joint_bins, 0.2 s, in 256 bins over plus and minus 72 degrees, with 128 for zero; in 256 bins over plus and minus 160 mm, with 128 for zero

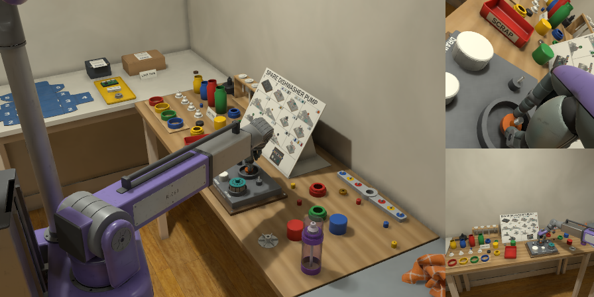R joints -34 86 171 32 -63 -60, 581 483 913, 0 1 -100, 9 100 1, 1, tips 15 34 122, 16 62 122, 6 36 87, -8 31 78, -18 32 71. Torso joints 662. Base. Camera 101 -940 1856, 23 84 -50, 96 -29 -5

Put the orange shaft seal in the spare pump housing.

128 127 129 128 129 127 0 128 128 128 128 128 128 128 128 128 128 128 128 128 128 128 128 128 128 128
